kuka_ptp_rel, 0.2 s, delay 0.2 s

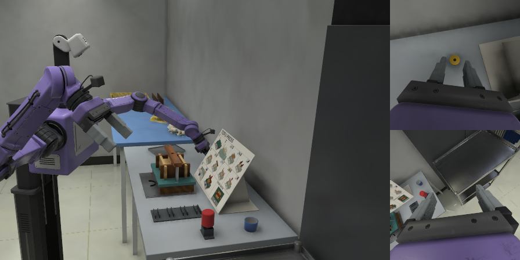R joints 144 89 84 92 52 110 -27, 471 -558 1246, 74 -5 -67, -10 -99 -4, 94. L joints 101 60 54 76 82 35 10, 671 446 832, 61 -2 -79, -3 -100 0, 41. Torso joints 695. Base. Camera 759 -1408 1526, -10 96 -27, 99 11 3

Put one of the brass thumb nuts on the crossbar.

L: PTP_REL {A1 -2.77, A2 -2.30, A3 1.06, A4 -3.76, A5 2.66, A6 -1.30, A7 -1.78}
